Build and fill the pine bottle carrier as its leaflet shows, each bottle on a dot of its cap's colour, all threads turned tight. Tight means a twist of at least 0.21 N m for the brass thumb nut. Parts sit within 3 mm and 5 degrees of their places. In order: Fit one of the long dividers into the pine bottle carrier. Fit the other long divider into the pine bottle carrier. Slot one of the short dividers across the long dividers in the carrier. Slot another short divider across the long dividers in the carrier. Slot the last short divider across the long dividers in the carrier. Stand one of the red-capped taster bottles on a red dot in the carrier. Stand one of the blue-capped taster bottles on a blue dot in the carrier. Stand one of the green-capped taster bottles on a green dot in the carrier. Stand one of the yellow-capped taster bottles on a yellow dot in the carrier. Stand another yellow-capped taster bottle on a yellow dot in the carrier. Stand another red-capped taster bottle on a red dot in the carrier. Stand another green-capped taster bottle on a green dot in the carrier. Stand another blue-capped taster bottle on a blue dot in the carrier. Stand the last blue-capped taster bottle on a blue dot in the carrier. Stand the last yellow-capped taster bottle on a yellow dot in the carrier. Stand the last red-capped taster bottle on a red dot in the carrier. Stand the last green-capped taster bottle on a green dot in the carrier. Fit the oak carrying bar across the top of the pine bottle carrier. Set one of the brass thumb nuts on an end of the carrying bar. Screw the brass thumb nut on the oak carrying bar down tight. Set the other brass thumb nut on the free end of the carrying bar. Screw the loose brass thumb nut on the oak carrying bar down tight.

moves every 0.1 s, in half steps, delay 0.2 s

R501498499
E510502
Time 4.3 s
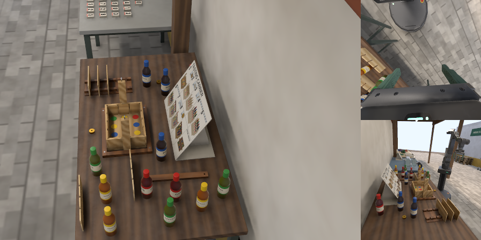C545 R317789509500600500406500534110e309705420

R500500497 E534505
E562510
E579513
E575512
E550508
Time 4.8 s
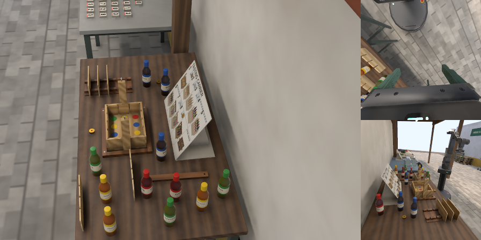C545 R317789509500600500406500534110e309705420

hold
hold
hold
hold
hold
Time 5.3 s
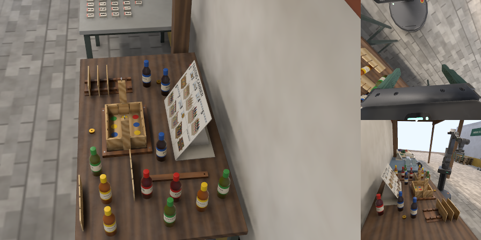C545 R317789509500600500406500534110e309705420

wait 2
B502502498
B506505494
B511509489
B516512485
B520516481
R501500502 B524519477
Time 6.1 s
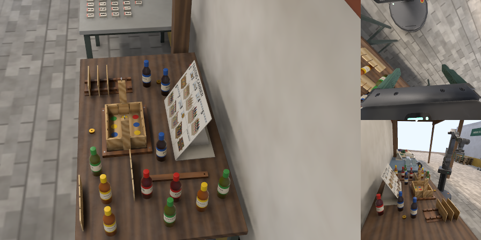C545 R319789512500600500407500537110e309704426

B528522473
B532525469
B536528465
B540530462
B543533459
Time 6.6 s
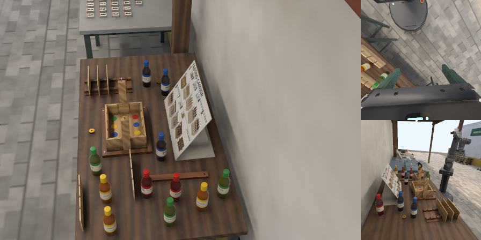C545 R326789529500600500411500546110e307705445

B546535456
B549537454
B551538452
B553540450
B555541448
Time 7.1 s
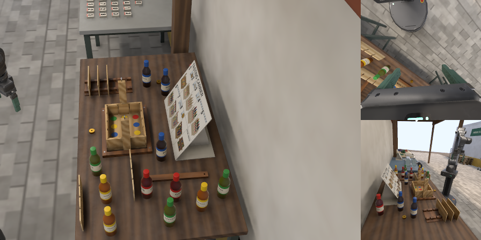C545 R342789555500600500420500560110e310705476

B556542446
B557542445
B558543445
B559543445
B558543445
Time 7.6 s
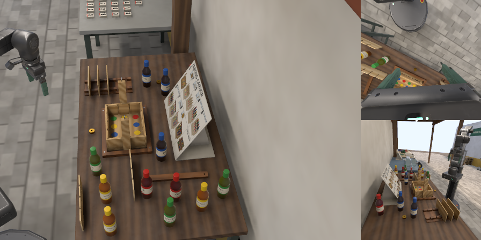C545 R368789581500600500434500575110e320705511

B557542446
B556542447
B555541448
B554540449
B552539451
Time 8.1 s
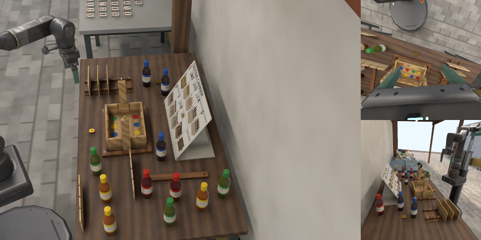C545 R396789601500600500450500586110e334705538

B549537453
B546535456
B543533459
B540530462
B537528465
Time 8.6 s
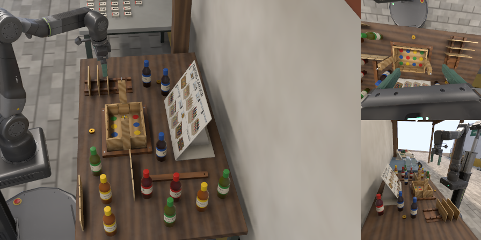C545 R429789616500600500468500595110e357705568

B533526468
B529523472
B524519476
B520516480
B516513485
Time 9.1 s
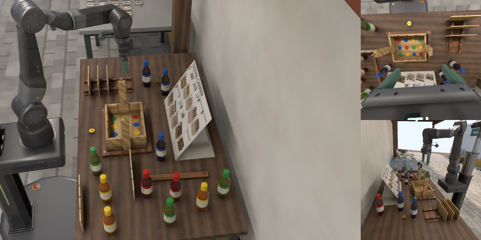C545 R451789622500600500480500598110e372705582

B512509489
B507505493
hold
hold
hold
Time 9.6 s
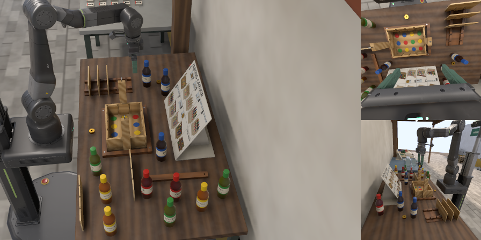C545 R459789623500600500484500599110e378705586

hold
hold
R499482488500498500460
R499468474500494500460
R499480454500486500460
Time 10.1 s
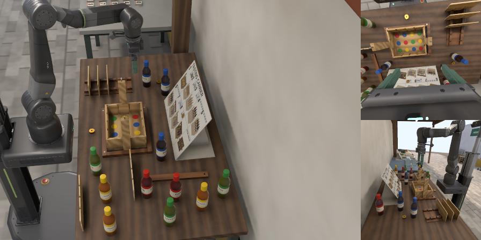C545 R459789622500600500484500599110e378705586

R501504438500480500460
R502522422500472500460
R501534414500466500476
R501536416500464500500
R500532424498462500500
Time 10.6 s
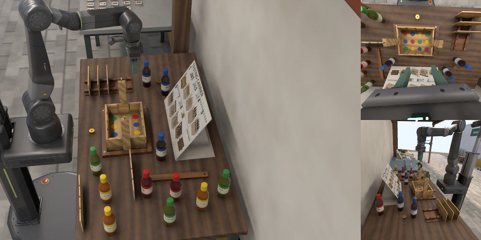C545 R459789606500600500466500594040e374703580

R502530428498462500500
R501530430500464498500
R501530432500464498500
R501528434498462500500
R501528436498462500500
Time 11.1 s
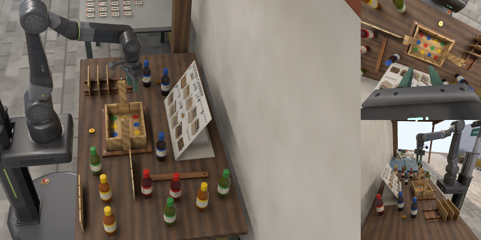C545 R460798585500600501435499576041e375703577

R501528436498464500500
R501528436500464500500
R501528436500462500500
R501528436498462500500
R501528434498464500500
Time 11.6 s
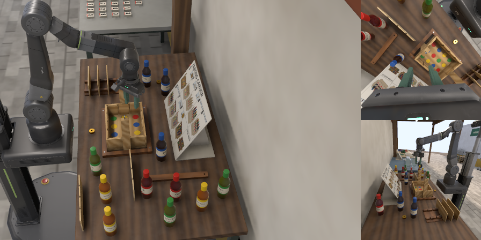C545 R460805569500600501414499551041e379704575

R501532432500464498500
R501536430500462498500
R502542426498462500500
R502550420498464500500
R501554416498466500500
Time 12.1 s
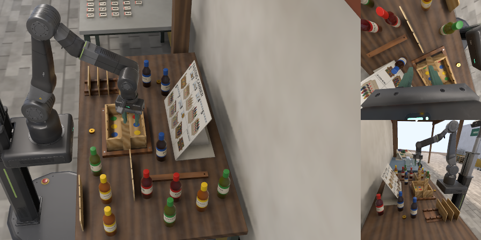C545 R461815548500600501401500514041e388706570

R501554416498468500500
R501550432500476500500
R501544452500484500500
R499532476
R499520492498498498500
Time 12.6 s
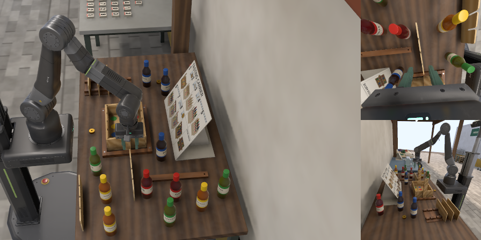C545 R462829528499600501401499487041e399711562

R498508500
R498502502
hold
hold
hold
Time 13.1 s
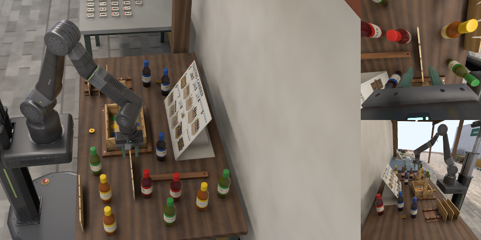C545 R462834525500600500401500484041e403713559

hold
R498496502
R498496504
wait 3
R498518500
R498542500
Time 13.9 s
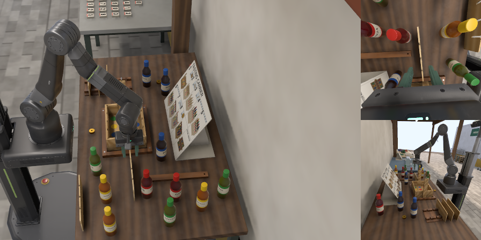C545 R462834525500600500401500484041e403712559

R498564498
R498578498500498500500
R498584500
R498584500
R498574500
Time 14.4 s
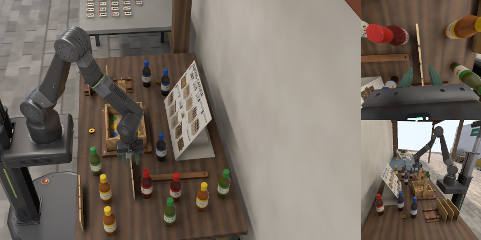C545 R462852525500600500401500483041e415720556

R498560502
R498540502
R498522502
R498508500
hold
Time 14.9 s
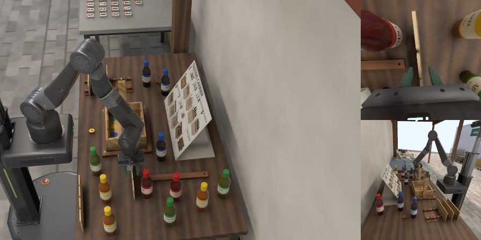C545 R462867525500600500401500483041e425728552

hold
hold
hold
R498498502500500500460
hold
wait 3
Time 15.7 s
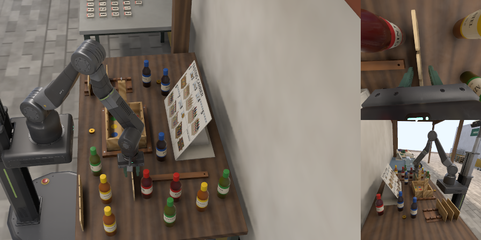C545 R462867524500600500401500483018e426728552

hold
R498486502
R498464502
R498438502
R498416502
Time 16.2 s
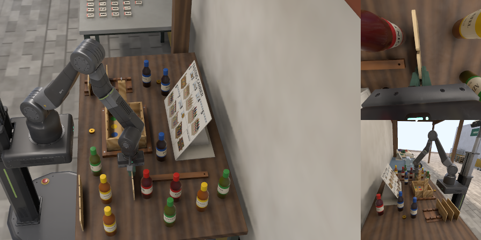C545 R462864525500600500401500483005e423726553

R498402502
R500398500
R500398502
R500400504
R507410513
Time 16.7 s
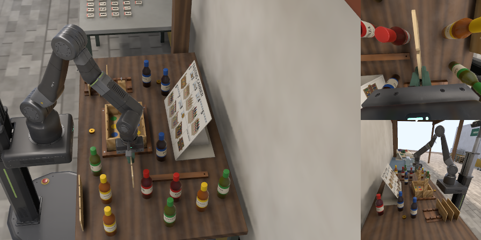C545 R462838525500600500401500483005e406714558

R519426530
R531448551
R541472569
R544492581
R539506591
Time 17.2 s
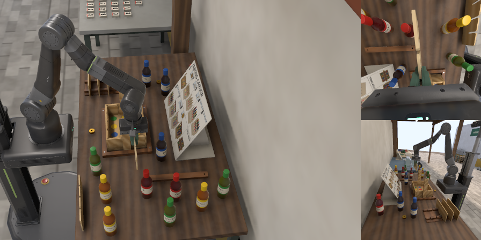C545 R469821535500600500401500483005e398710565

R530516596
R520526597
R506528597
R494528600
R478528598
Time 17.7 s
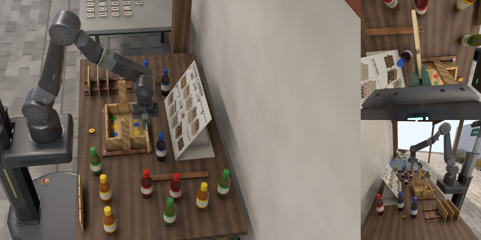C545 R476826561500600500401500483005e403712575

R466530593
R457528588
R447528583
R438528578
R434528572
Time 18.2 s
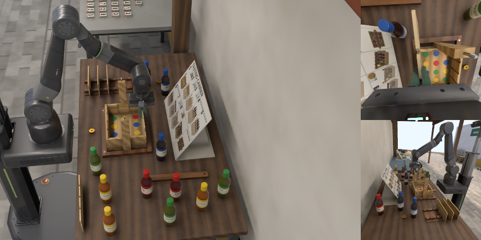C545 R468833584500600500401500483005e401711583

R440528556
R456532538
R474530521
R487524509
R494514501500502500500
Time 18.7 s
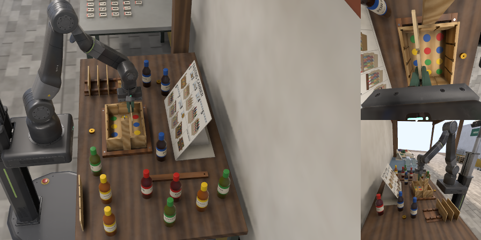C545 R454843601500600500402500483005e397711592

hold
hold
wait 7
R500500498
hold
R498498498
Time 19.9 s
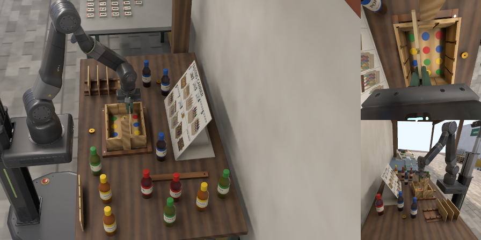C545 R453845601500600500401500484005e399712592

R498498498
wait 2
R498498498494500499500
R500498498490500499500
R500506500492500499500
R498514502
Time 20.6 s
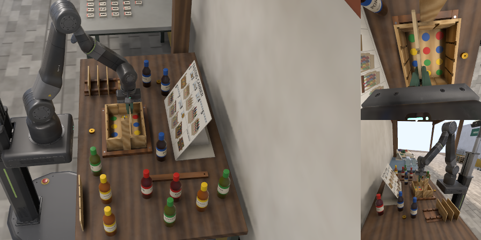C545 R453845600500600497401500484005e399712593

R498514502
R498510502
R498510502
R498512502502500500500
R498516498506500501500
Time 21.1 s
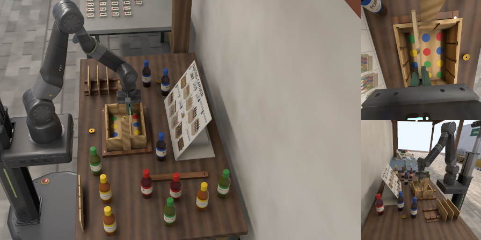C545 R453848601500600495401499484005e401713595

R499522494508500501500
R498534496506500501500
R498546498504500500500
R498548498
R498544498
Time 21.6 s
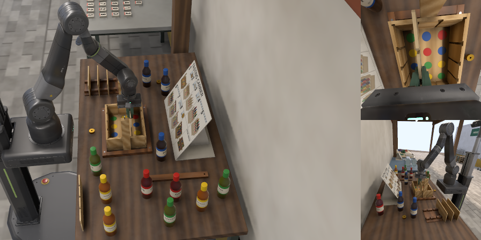C545 R453856601500600500401500484005e408717597

R498532498
R498518498
R498508498
hold
hold
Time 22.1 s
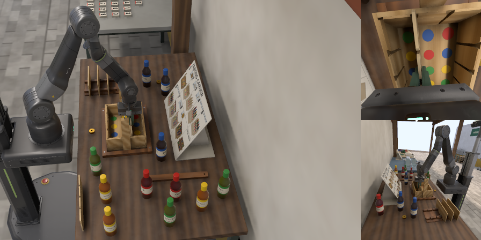C545 R453865601500600500401500484005e415722600

hold
R498498500
hold
hold
hold
R498500498500500500535
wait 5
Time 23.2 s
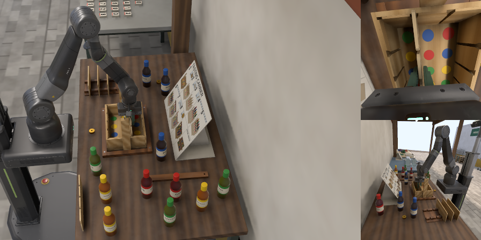C545 R453865600500600500401500484023e415722600

R498488500
R498466500
R498442500
R496422498
R489416491500506500500
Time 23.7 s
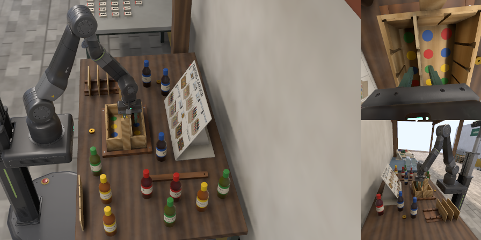C545 R453858600500600500401500484040e409718597

R470430479500516500500
R453448465500524500500
R446460456500532500500
R446464454500536500500
R451466453500538502500
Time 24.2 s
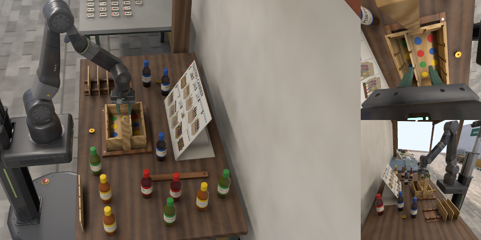C545 R444841594500600500400500501040e389708587

R457470453500538502500
R463476454500538500500
R466480456500538500500
R472488457500538500500
R475494455498538502500
